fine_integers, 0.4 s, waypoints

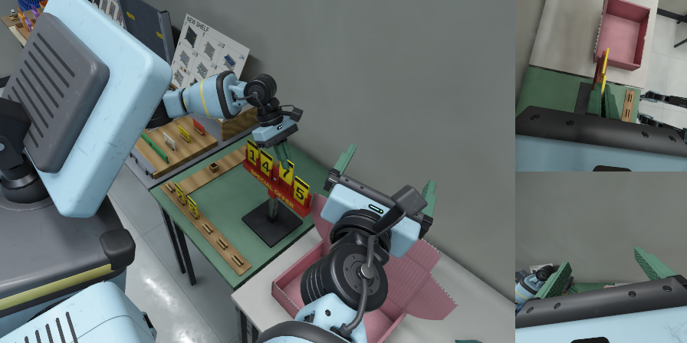R 513 -304 611, 89 44 -7, 43 -89 -13, 110. L 599 12 314, 7 -52 -85, -99 -11 -1, 3. Base. Camera 157 -479 974, 40 56 -73, 82 -57 1
51290,-30440,61060,-20188,-3338,-18267,11000,59928,1197,31429,20261,-18119,5845,321,0,0,0

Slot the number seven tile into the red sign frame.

51296,-30455,61053,-20187,-3337,-18268,11000,59922,1077,30427,20262,-18124,5842,21,3,-3,-1
